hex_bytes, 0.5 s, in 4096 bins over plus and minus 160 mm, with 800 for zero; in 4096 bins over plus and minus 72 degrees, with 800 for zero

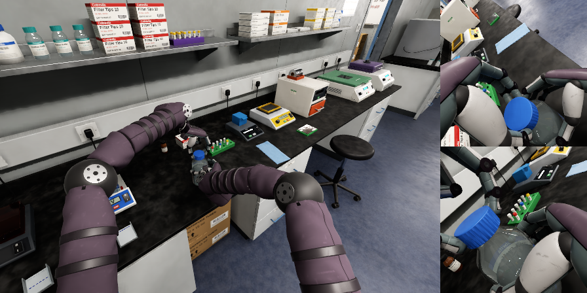R -99 632 727, -73 34 60, 63 0 77, 68, tips 15 -1 140, 21 81 141, 5 83 141, -12 85 136, -28 80 121. L -95 551 722, 0 100 1, -83 1 -56, 41, tips 15 -12 139, 24 -68 141, 6 -68 140, -9 -36 57, -23 -35 52. Camera 723, 0 58 82, 100 0 0

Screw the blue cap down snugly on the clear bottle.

7FE8087F87FF80080087E8008008008008008008008008008008008008008008008037FA800800800801A107E796D84181971A84080873B840800800800800800800
